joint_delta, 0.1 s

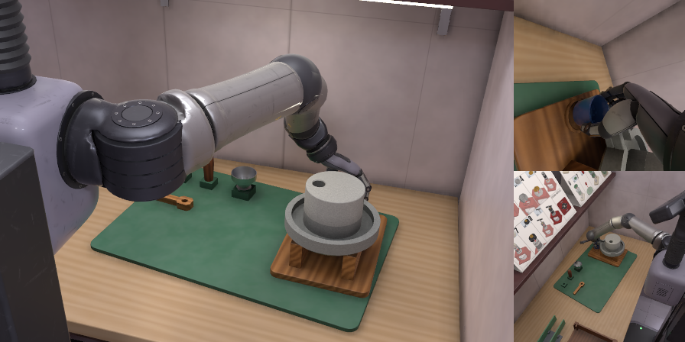R joints 96 29 33 59 85 62 -78, 574 -355 67, -19 -8 -98, 38 -92 0, 50, tips 13 12 105, 17 75 107, 3 72 105, -10 71 102. Torso joints 844. Base. Camera -488 -460 764, 82 23 -52, 28 -96 2

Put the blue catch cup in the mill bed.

R495497499503497498509485t499511499m500490498r500501500 B500500500
